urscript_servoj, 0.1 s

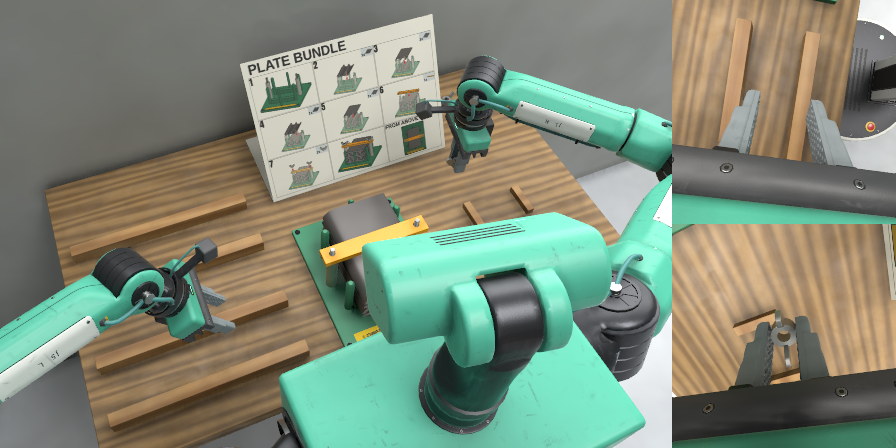R joints 72 65 -73 109 -96 92 -34, 535 -366 139, 0 1 -100, 97 -23 -1, 20. L joints 101 68 -106 137 -78 56 -28, 389 174 182, -2 -50 -87, -100 4 0, 41. Torso joints 624. Base. Camera -77 217 1100, 50 -26 -83, -42 -91 3
servoj([1.2619, 1.1380, -1.2814, 1.9081, -1.6808, 1.6125, -0.5917]) # right
rq_move(209) # right
servoj([1.7546, 1.1852, -1.8451, 2.3917, -1.3621, 0.9740, -0.4944]) # left
rq_move(161) # left
set_torso([0.624])
set_base([0.000, 0.000, 0.0000])

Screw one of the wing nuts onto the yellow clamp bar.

servoj([1.2730, 1.1089, -1.2797, 1.9989, -1.6713, 1.6432, -0.8702]) # right
rq_move(255) # right
set_base([0.000, 0.000, 0.0003])
